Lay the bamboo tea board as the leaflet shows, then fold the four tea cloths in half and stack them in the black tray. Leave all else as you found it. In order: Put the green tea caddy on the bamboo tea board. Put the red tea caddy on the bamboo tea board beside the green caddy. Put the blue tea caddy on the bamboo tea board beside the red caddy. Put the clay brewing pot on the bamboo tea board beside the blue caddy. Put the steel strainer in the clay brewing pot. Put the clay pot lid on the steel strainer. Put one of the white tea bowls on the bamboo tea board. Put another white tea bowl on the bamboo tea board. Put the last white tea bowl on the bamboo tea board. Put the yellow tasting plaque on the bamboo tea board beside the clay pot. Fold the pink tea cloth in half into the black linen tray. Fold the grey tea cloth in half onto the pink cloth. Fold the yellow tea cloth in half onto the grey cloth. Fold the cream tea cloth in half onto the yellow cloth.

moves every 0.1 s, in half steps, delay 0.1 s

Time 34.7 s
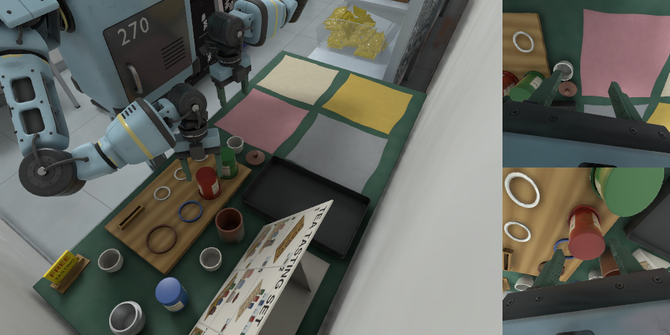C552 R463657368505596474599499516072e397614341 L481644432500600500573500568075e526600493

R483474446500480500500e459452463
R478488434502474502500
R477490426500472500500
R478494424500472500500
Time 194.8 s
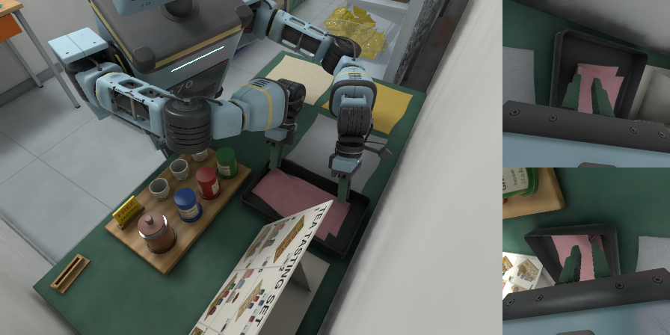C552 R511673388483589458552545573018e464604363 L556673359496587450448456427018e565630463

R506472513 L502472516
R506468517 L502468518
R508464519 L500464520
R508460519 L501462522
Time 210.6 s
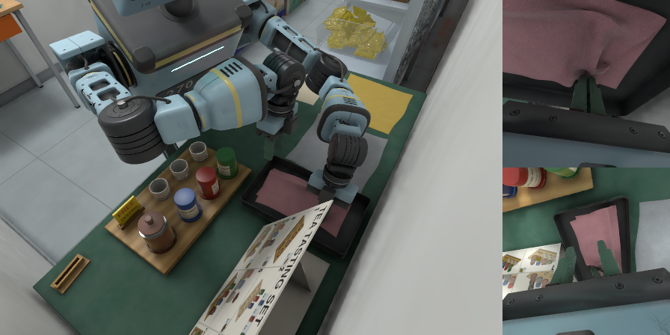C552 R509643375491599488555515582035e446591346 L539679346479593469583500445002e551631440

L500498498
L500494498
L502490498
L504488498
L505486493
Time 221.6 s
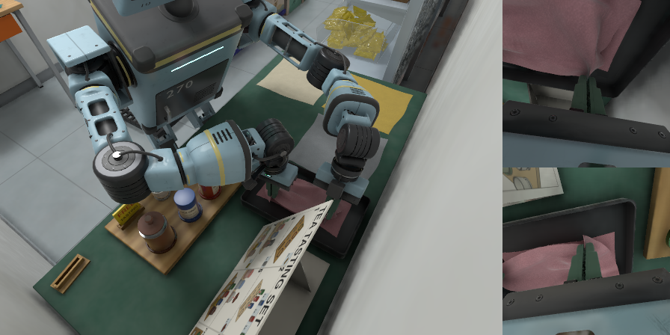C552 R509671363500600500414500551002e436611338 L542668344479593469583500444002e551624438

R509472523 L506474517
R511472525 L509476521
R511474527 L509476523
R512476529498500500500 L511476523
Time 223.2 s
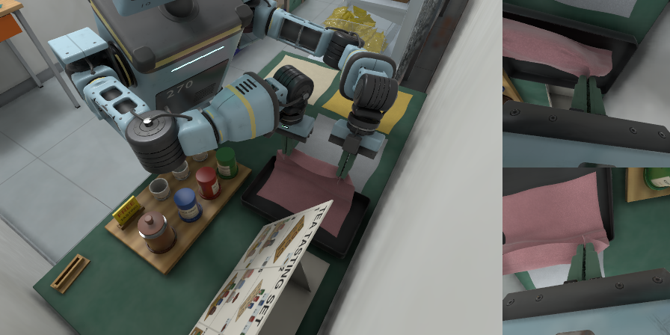C552 R520654386500600499414500551002e452602350 L551653364479593469583500445002e564621456

R502500502
hold
hold
hold
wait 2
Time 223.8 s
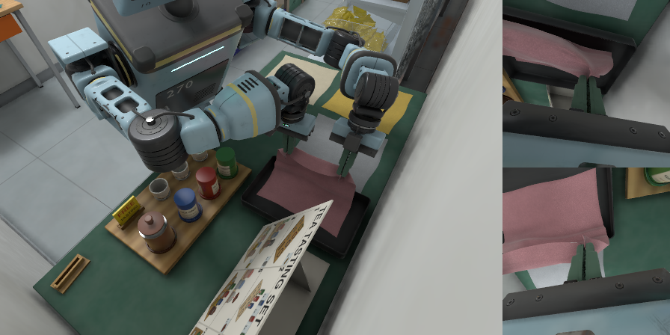C552 R520654387500600499414501551002e453602350 L552653365479593469583500444002e564621456

R498500498 L500502498
R495502495 L497504494
R493504489 L493506489
R488508483 L488508483
R485510478 L485510480
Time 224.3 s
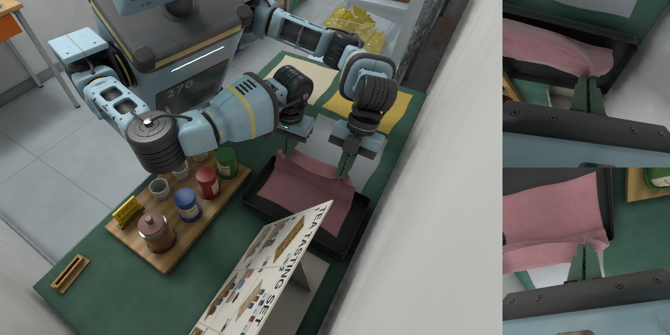C552 R519655385500600499414501551002e452603349 L551653363479593469583500444002e564621455

R483510474502500500500 L485512476e490498483
R483510474e477500481 L485514474e488498481
R483512474 L485514474
R483514474 L485516476
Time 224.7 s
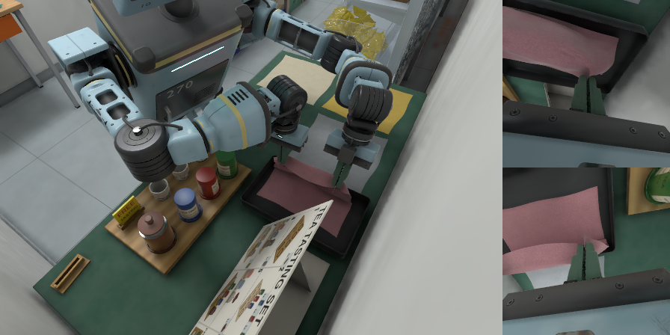C552 R515657380500600500414500551002e447604346 L548656358479593469583500444002e561621451

R483518478 L485518480
R485518480 L487520479
R488520481 L490522481
R487522479 L488522481
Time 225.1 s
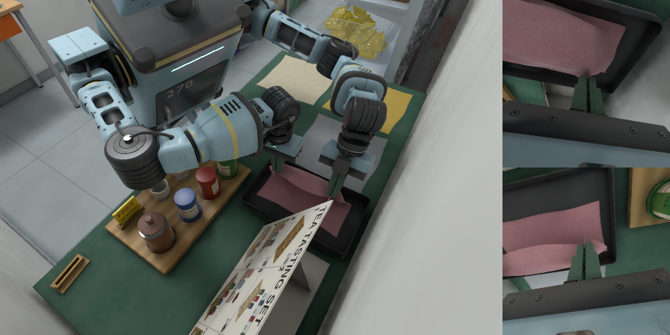C552 R512661375501600500414500551002e443605342 L545660353479593469583500444002e558622447

R488522481 L488522481498498500500
R490522481 L490520483
R490522483 L490520485500500500500
R490522485 L492520485
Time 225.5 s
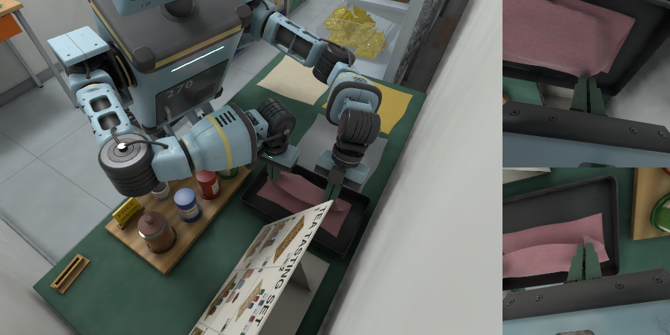C552 R510666371500600500414500551002e439608340 L542665350479593469584500445002e555624444

R490520487 L492522487
R493520489 L493522489
R495520491 L495520491
R495520491 L495520491
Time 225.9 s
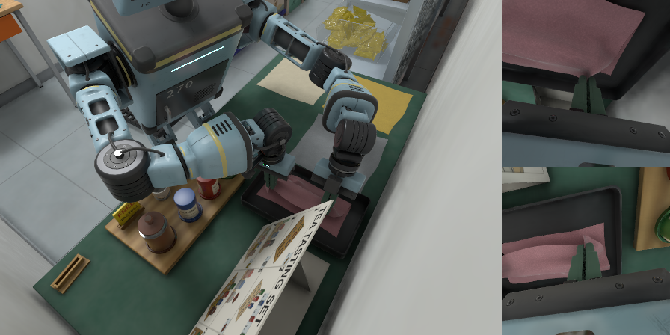C552 R508670368500600500414500551002e437611339 L540669347479593469583500445002e553626441

R495520493 L495520493
R495520493 L497520492
R495520495e494502497 L497518492
R497518494 L495516495
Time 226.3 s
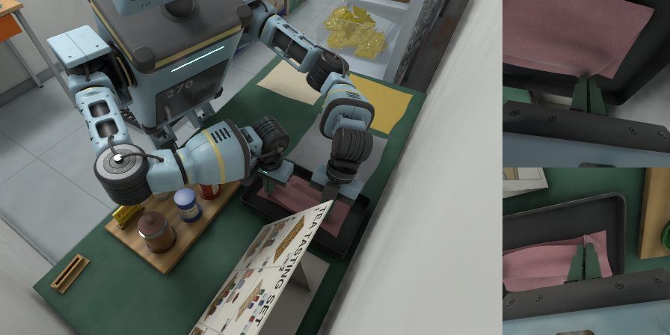C552 R507674367500600500414500551002e435613338 L540674345479593469583500445002e551628440

R497512494 L497512494
R498508496 L500508496
R498506498 L500506498
L500504500
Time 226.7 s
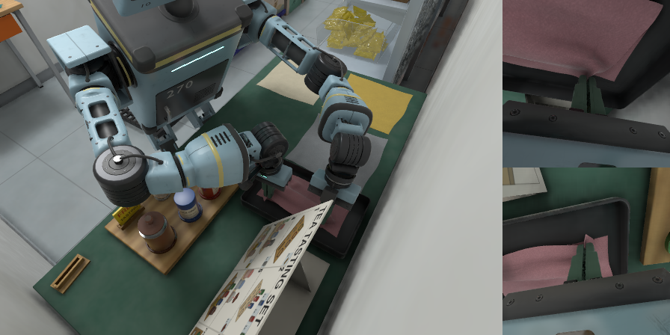C552 R506677366500600500414500551002e435614338 L539676344479593469583500445002e549629438

hold
hold
hold
R500502500 L500500500
R500506500 L500504498
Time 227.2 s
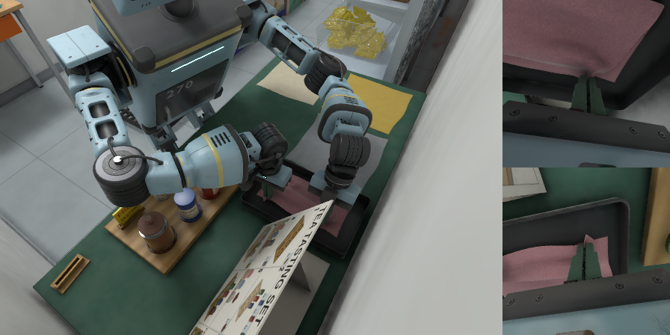C552 R506677366500600500414500551002e435614338 L539676344479593469583500445002e549629438

R500508498 L498510496
R500510498 L496514497
R500510500 L496512497
R498508500 L500510496
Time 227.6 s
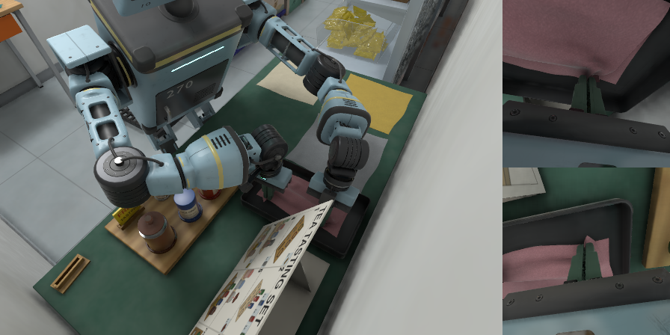C552 R506679365501600500414500551002e435615338 L538678344479593469583500445002e549630438

R498504500
L500502498
R498502500 L500502500
L500504500
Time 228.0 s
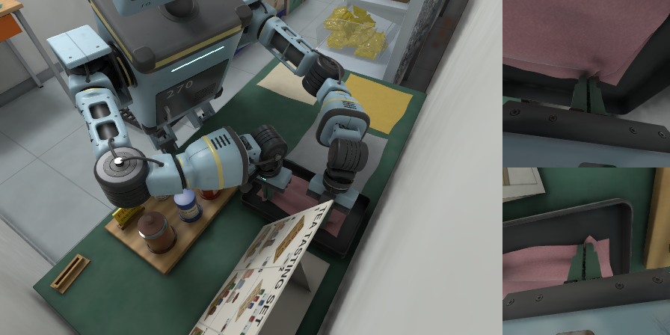C552 R506679365501600500414501551002e434615338 L538679343479593469583500445002e548630437

hold
R500502500 L500504498
R498502500500500502510 L500504498500500500510
R494502503 L503502496
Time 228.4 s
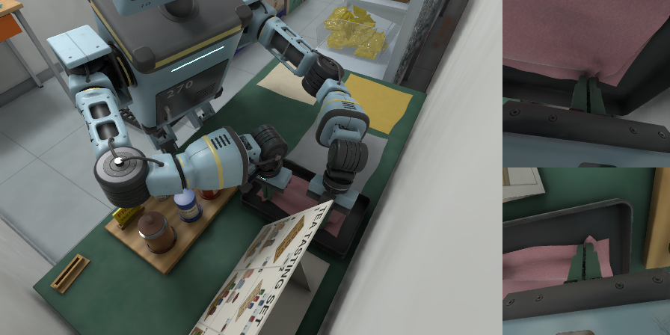C552 R506679365500600500414500551002e435615338 L538680343479593469583500445002e548630437

R493502505500500500514 L507502495500500500514
R495500505 L507502495
R496500502500500500504 L506500497500500500505
R496500502 L506500497
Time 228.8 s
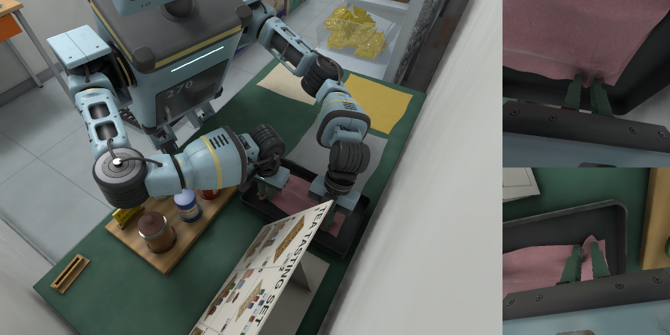C552 R505679366500600500414500551020e434615338 L539680342479593469583500445021e547630437

R496502502500500500504 L505502495500500500504
R496504502 L503502496
R496504502500500500504 L504502498500500500505
R496504502 L506502497
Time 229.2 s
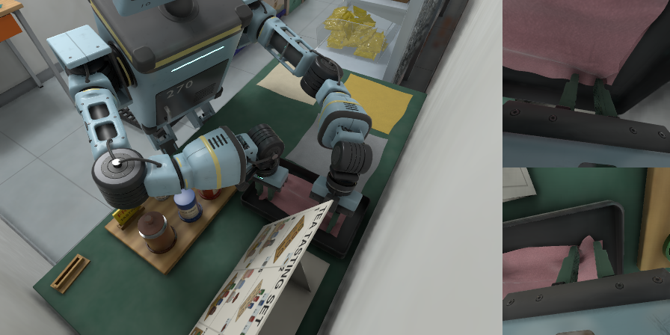C552 R504680367500600500414500551028e433615337 L540680342479593469583500445029e546630436

R496504502500500500504 L505504495500500500505
R496504502 L505504495
R496504502 L506502497
hold
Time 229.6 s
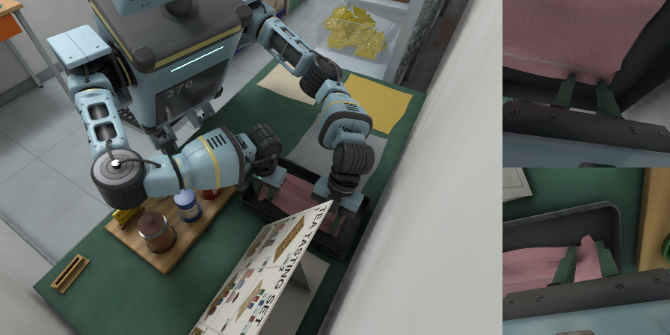C552 R503680367500600500414500551032e433616337 L541680341479593469583500445034e546629435

hold
L502504500
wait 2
R498502500 L502500500
R498498500 L502496502
R498494500 L505488505
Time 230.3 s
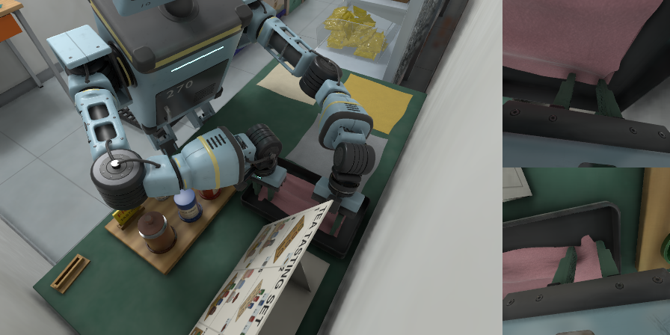C552 R503680367501600500414501551032e433616337 L541680341479593469583500445034e546629435

R500490500 L505480509
R502486500 L508472517502500498500
R502480500 L511466527505500495500
R502474502 L517462536507502495500
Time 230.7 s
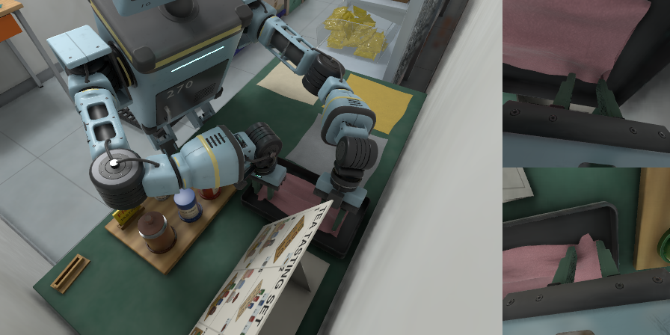C552 R503678367500600500414500551032e433615337 L543676343480593469583500445035e548628437

R502468504 L520458546509502495500
R505464505500502500500 L523456554511502493500
R507460505500502502503 L526456559513502492500
R511456505500502502500 L526456563513502492500
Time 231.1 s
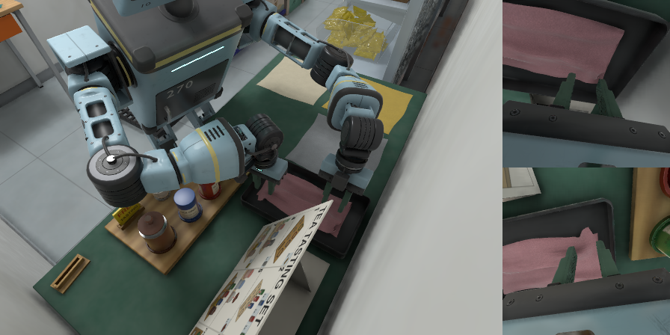C552 R503672368500600500414500552032e433612337 L547667352484596475583500444035e554624442

R515456506500504500500 L526462565513502492500e531476538
R519456510500504500500 L529468567511502493500e533474542
R521458509 L529470569511502493500e532478544
R521464509500502500500 L529474569511502495500e526490545
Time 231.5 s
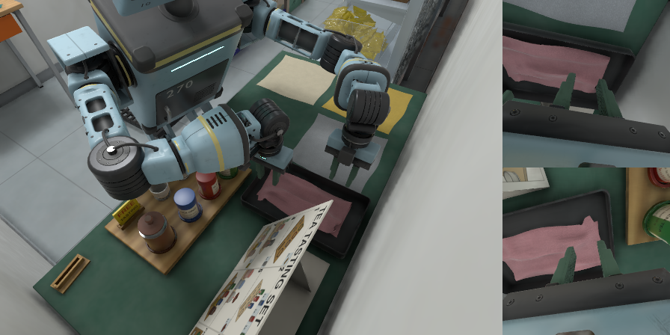C552 R506662369500600500416500554035e436607338 L553658366490598484582499443035e562619451

R521468507500504500500 L526476565509502495500e524490545
R519476508 L523484558507500495500
R517484506 L518488548505500495500
R513488504 L514488532504500498500
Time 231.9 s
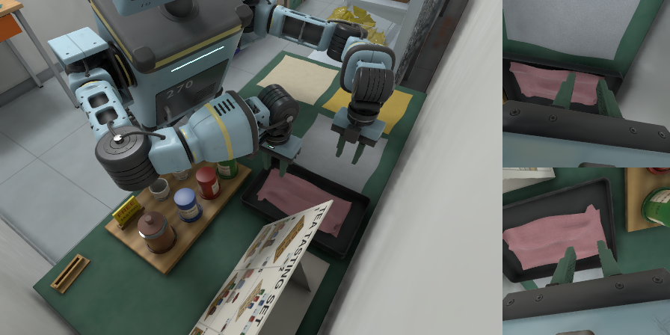C552 R511655371499600500417499555035e441604341 L558654380494599491581499442035e567617460

R508492501 L509492521504502500500
R504496501 L503498510
hold
L500500500
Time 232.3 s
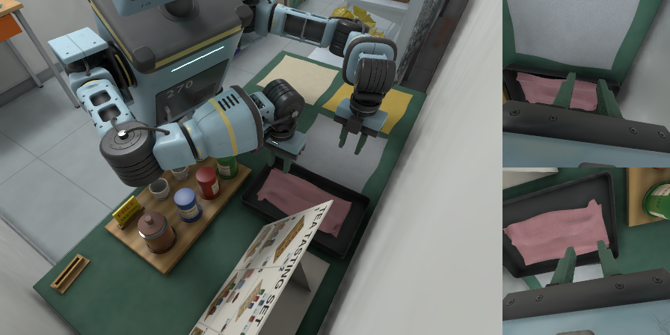C552 R513653372499600500417499555035e443603342 L561652385495600493581500441035e569616464

hold
L500500502
R506500503 L503502508502500498500
R513500506502502500500 L506502517504500498500
R522500511502502498500 L512504533505500495500
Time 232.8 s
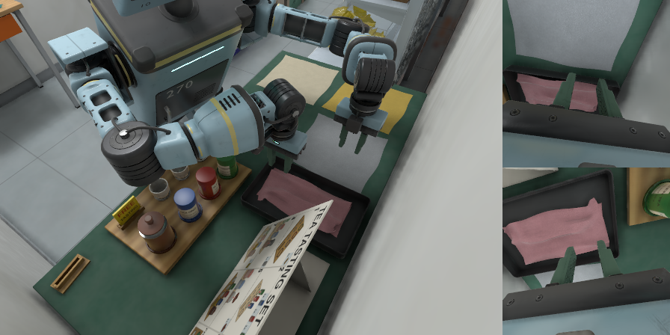C552 R514653373499600500417499555035e443603343 L561652386496600494581500441035e569616464

R528502517504502498500e518496514 L518506546507500495500
R539502525504502498500 L522508562509500493500e516490546
R548500528503502496500 L525508571511500493500e517480556
R555502533505502495500 L528508577513500492500e515480559
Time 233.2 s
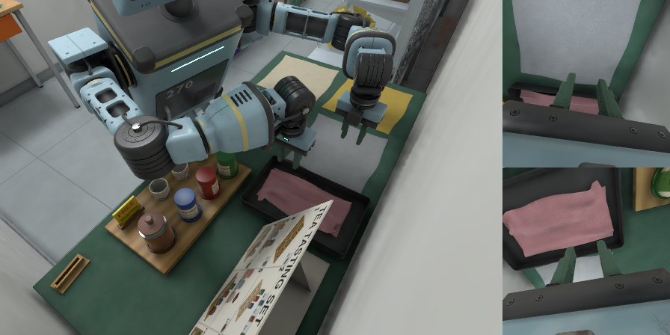C552 R521654377501600503418499557035e448602346 L565654397501600500581499441035e571615471

R559502535505502495500 L528506577513500492500e513484557
R559502535505504495500 L528508579513500490500e511480559
R559500535505504495500 L528508581513502490500e508480562
R557500533505502495500 L528508579513502490500
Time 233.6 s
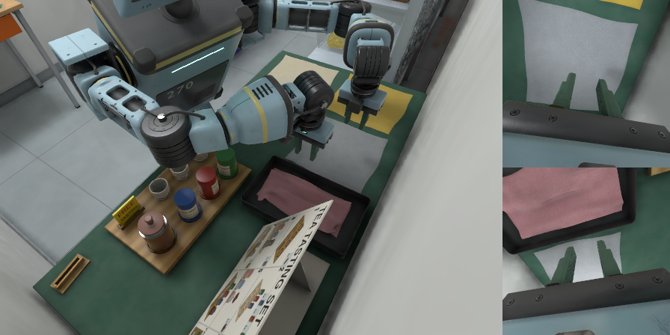C552 R533654384505600507419499559035e457604354 L571655414507599509581499441035e574611484

R550502530505502495500 L525508573513500492500
R543502525503502496500 L522508564511500493500
R535500520503502496500 L519504552509500495500
R524500515 L513504539507500495500
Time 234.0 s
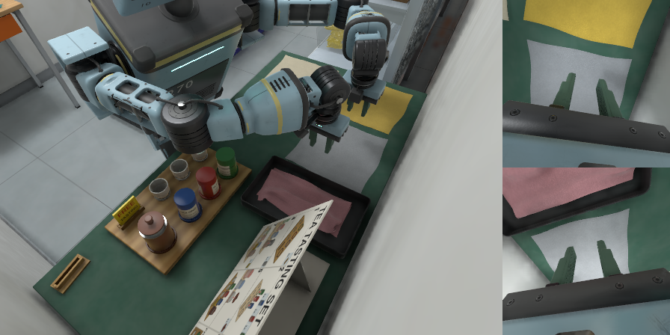C552 R544654390507599510420500559035e465604364 L576657429513598517580499440035e575610496

R515500508 L509502525
R508500503
L500500504
hold
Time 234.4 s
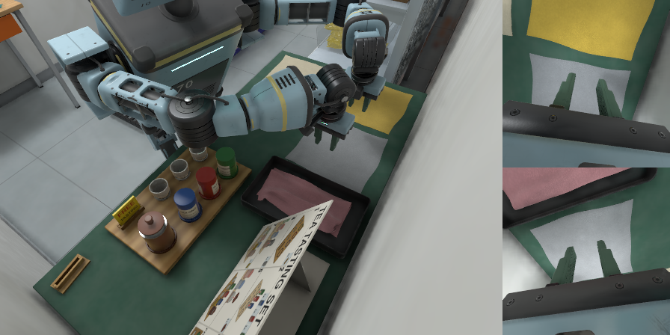C552 R547654391508599511420500560035e467605368 L578657434515597519580500440035e575610500

L500500500
R500502500
R500508500 L500506500
R502516498 L500516500
R503530494500498500500 L500528502500498500500
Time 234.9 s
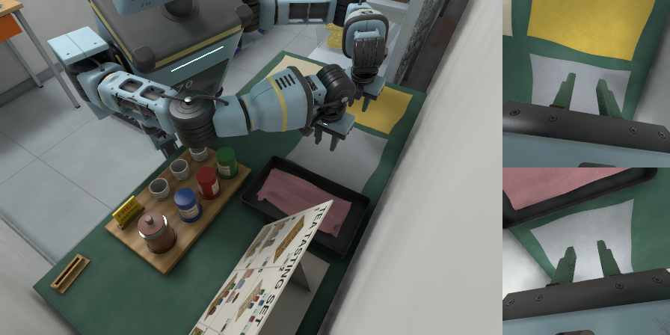C552 R547655391508599511420500560035e467605368 L578657434515597519580500440035e575610500

R507542491 L500538502500496500500
R507554491500496500500 L500548502500496500500
R507560491500494500500 L500552504500496500500
R507560489 L500552504500496500500e498512502
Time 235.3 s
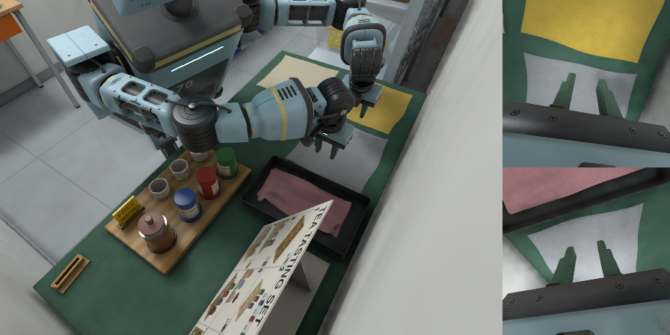C552 R548663390508599511419500558035e468610369 L578665434514597520581500442035e574613501

R507554491500498498500 L500548502500496500500
R505544493500498498500 L500538500
R501538496 L500532502
R502526500 L500522500
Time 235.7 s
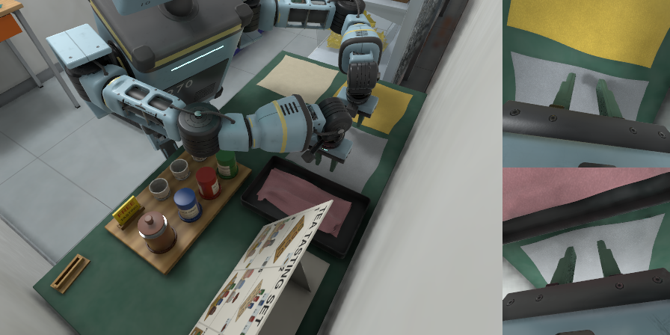C552 R549675388508599512417500556035e468616371 L578675435514597520583500444035e574616501

R500518502 L500516500
R500510500 L500510500
R500506498 L500506500
hold
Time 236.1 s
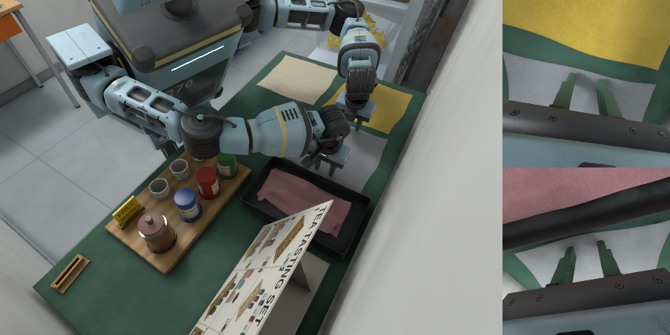C552 R549679388508599512417500556035e468619372 L578679435514597520583500444035e574618501

hold
hold
R500502502 L500502500
R500506502 L502504500
R500508500 L502508502
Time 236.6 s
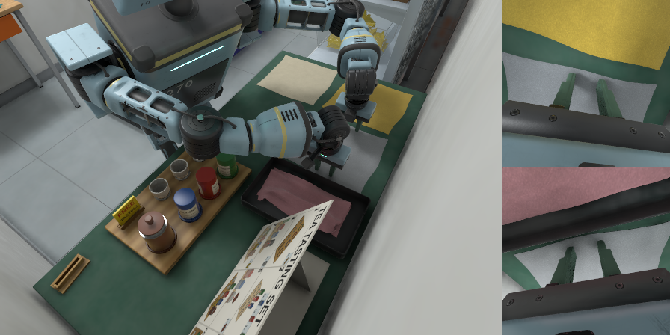C552 R549680388508599512417500556035e468619372 L578680435514597520583500444035e574618501

R500506500 L500508502
R500506502 L500508502
R500508502 L502508502
R502510502 L502508502
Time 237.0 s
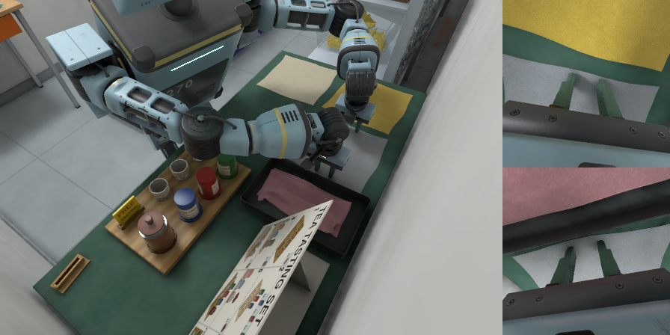C552 R549681388508599511417500556035e469620372 L578681435514597520583500444035e574618501

L502510502
R500508502
hold
hold
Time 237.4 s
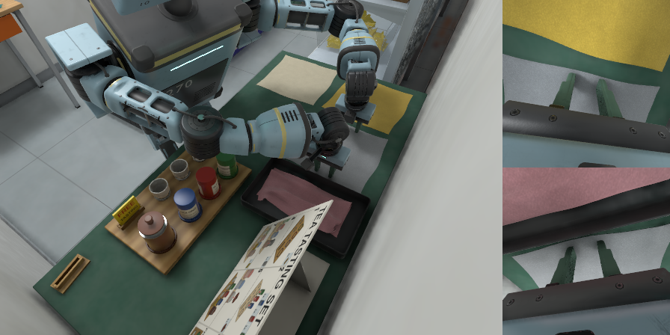C552 R549681388508599511417500556035e469620373 L578681435514597520583500444035e574619501

L502508502
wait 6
R502508502500500500497 L502506502502500500497
L502508502
hold
R502506500502500500500
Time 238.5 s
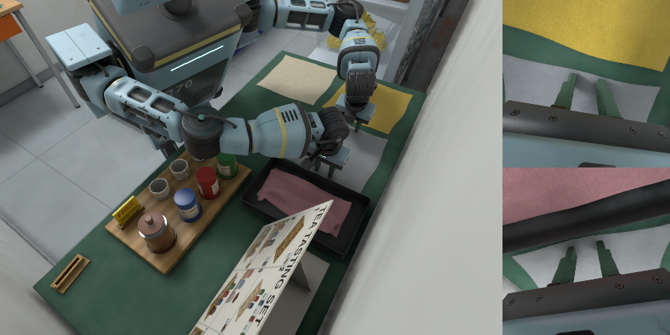C552 R549681388508599511417500556032e469620373 L578681435513597521583500444032e574619501

R502508500502500500495 L502508502500500500495
hold
hold
hold
R502508500500500500495 L502508502500500500495
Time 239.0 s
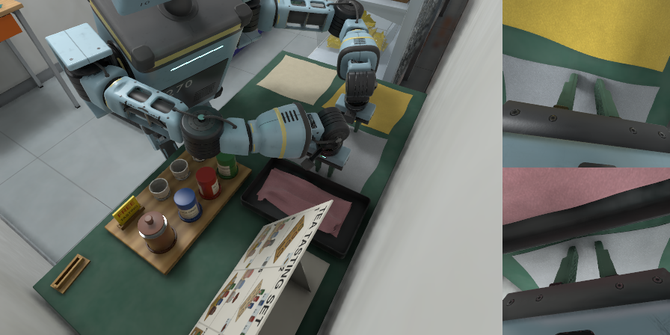C552 R549681388508599512417500556028e469620373 L578681435513597520583500444028e574619501

hold
L504510501
hold
R502508500500500500495 L502508502500500500495
hold
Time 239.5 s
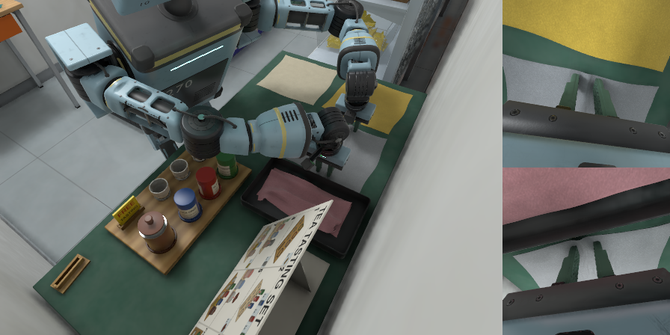C552 R549681388508599511417500556024e469620373 L578682435513597520583500444024e574619501

hold
hold
R502508500500500500495 L504510501502498500495
hold
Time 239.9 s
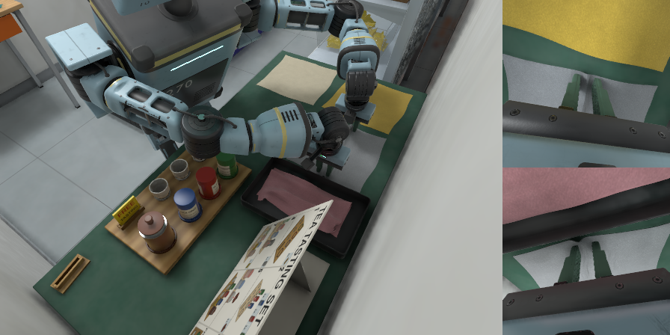C552 R549681388508599511417500556016e469620373 L578682436513597520583500444016e574619501

L502508502
R502510500
R502510500502500500495 L502508502500500500496
R502508500
L502510502
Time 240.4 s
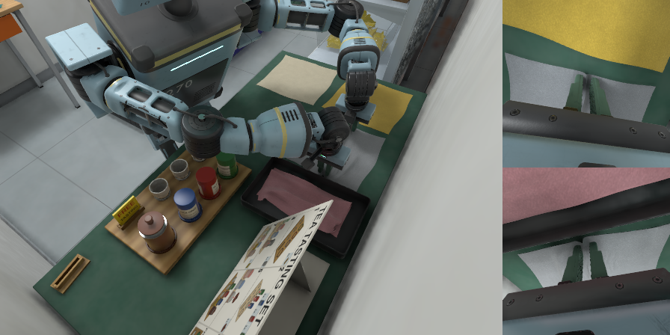C552 R549681388508599511417500556012e469620373 L578681436513597520583500445012e574619501

R500508500500500500500
R500510500500500500497 L502508502502500500496
R500510500500500500505
R500508500
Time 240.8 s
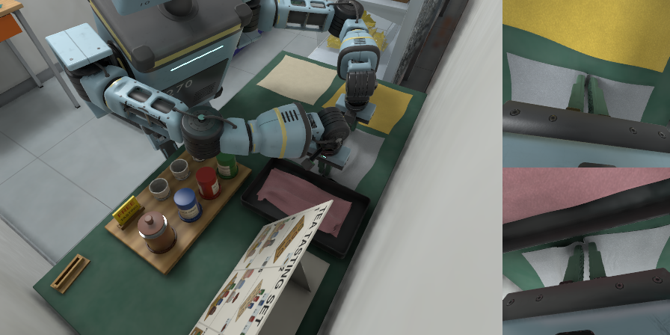C552 R549681388508599511417501556009e469620373 L578681436513597520583500444008e574619501

L502510502500500500500
R500508500500500502504 L502508502500500500497
hold
L502508502500500500504
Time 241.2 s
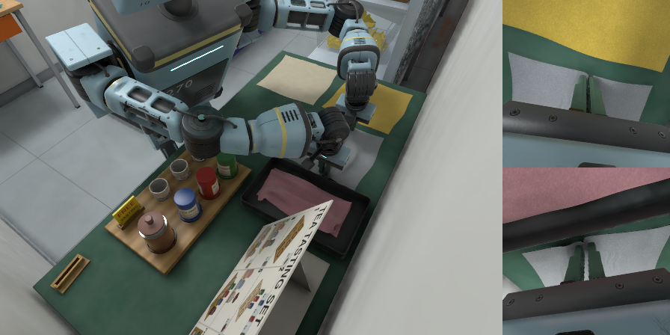C552 R549681388508599511417500556008e469620373 L578681435513597520583500444003e574619501

L502510502
R500510500502500500490 L502510502502500500495
L500508502
hold
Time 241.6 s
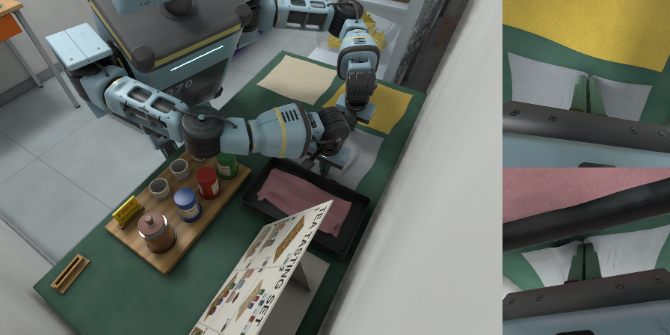C552 R549681388508599512417501556001e469620373 L578681435514597520583500444002e574619501

R500508498
L500510502
hold
hold
L500508502
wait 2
R500506500 L500506500
R500502502 L498502498
R502496504 L498494498
R500486502 L500486500
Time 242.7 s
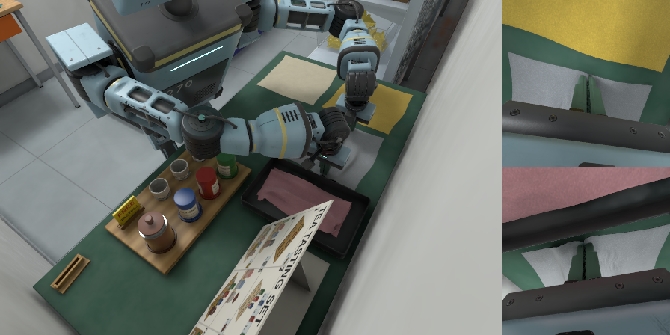C552 R549681388508599512417500556001e469620373 L578681435514597521583500444002e574619501

R500476500 L500476500
R500472498 L500472500
R500468500 L500468500
R500464500 L500464500
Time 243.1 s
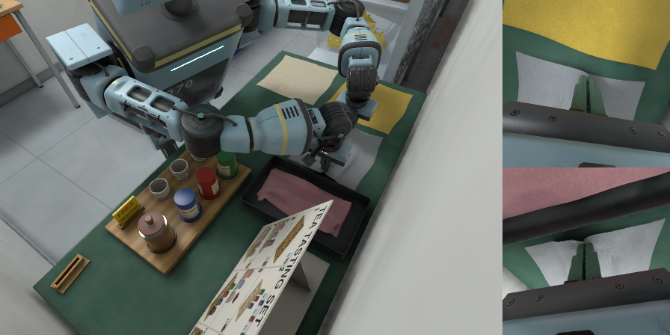C552 R550677389508599512417500556001e469618372 L578677435514597521583500444002e574617501

R496462500500502500500 L500460498500502500500
R494462499498504500500 L501460496500504500500
R494458497500506500500 L501458494500504500500
R492456497500506500500 L501456492500506500500
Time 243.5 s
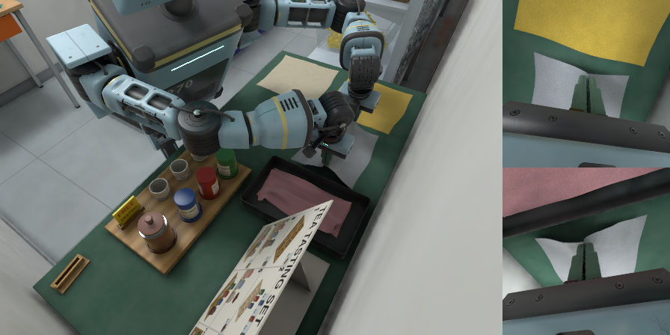C552 R549669389509599511418501557001e468614370 L578669435514597520582500443002e574615501

R490454497500508500500 L503454490500508500500
R486454498500508502500 L502454488500510500500
R486452498500510502500e490470483 L500454486500510500500e502470486
R486452498500512500500 L502452484500512500500e502460486
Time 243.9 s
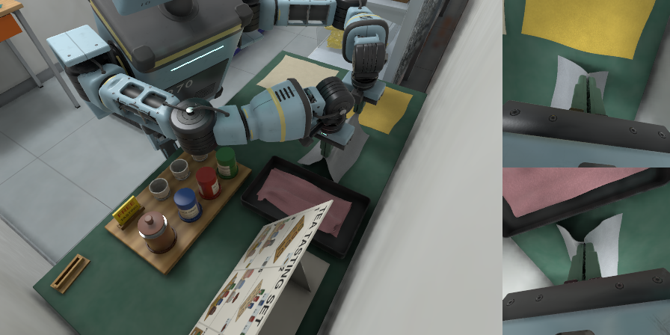C552 R547659388509599511421500562001e467610367 L579659432515597519579500439002e575612499

R481456496500512500500 L502454482500512500500e500456486
R479460497500514500500 L499460478500514500500e500464480
R475468495498518498500 L499468472500518498500e499470476
R469476494498520498500 L498476468500522498500e499478474
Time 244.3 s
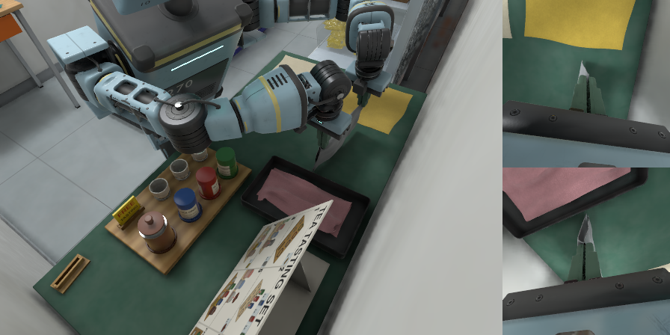C552 R543649388510599510427501569001e464603363 L579649428517597517573500432002e575603496

R467476492498524498500 L497478460498524498500
R463486493500526500500 L497486458498526498500e499478474
R463490495498526498500 L496490452496528497500
R461492493498528498500 L494492448496528497500
